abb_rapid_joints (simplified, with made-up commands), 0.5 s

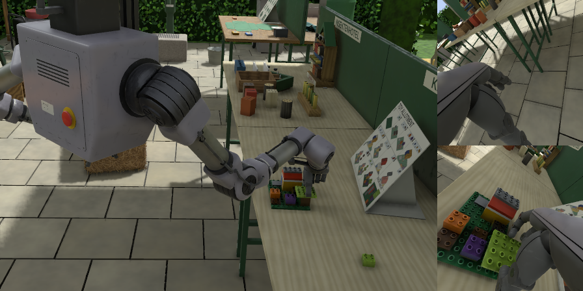R joints 35 1 65 21 -69 -34, 655 -222 54, 0 1 -100, 85 53 1, 33, tips 15 14 110, 24 79 112, 5 45 63, -12 42 56, -28 40 51. L joints -39 59 111 24 -30 37, 344 483 25, 0 0 -100, -100 0 0, 96, tips 15 12 123, 26 -105 124, 5 -106 125, -16 -106 122, -40 -102 103. Torso joints 490. Base. Camera -589 -908 819, 69 60 -40, 67 -74 4
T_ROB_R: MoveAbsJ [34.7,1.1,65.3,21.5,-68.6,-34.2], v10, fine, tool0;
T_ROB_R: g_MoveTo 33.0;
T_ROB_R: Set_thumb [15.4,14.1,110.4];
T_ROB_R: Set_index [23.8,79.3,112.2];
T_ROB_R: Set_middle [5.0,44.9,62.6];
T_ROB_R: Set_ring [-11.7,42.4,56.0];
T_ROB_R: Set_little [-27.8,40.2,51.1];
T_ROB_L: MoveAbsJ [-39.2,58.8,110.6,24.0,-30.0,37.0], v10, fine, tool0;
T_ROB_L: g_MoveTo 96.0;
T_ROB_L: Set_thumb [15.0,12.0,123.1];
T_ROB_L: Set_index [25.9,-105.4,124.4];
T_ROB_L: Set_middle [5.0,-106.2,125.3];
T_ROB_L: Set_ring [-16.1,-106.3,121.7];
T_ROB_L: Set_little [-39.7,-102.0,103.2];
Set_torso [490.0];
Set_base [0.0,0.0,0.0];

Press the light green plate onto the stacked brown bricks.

T_ROB_R: MoveAbsJ [34.2,0.8,64.0,20.9,-67.7,-34.4], v20, fine, tool0;
T_ROB_R: g_MoveTo 17.7;
T_ROB_R: Set_thumb [17.3,35.1,105.4];
T_ROB_R: Set_index [21.8,58.4,104.2];
T_ROB_R: Set_middle [5.0,44.9,62.3];
T_ROB_R: Set_ring [-11.7,43.4,56.0];
T_ROB_R: Set_little [-27.6,40.5,51.2];
T_ROB_L: MoveAbsJ [-39.7,59.2,110.6,23.6,-29.6,37.7], v10, fine, tool0;
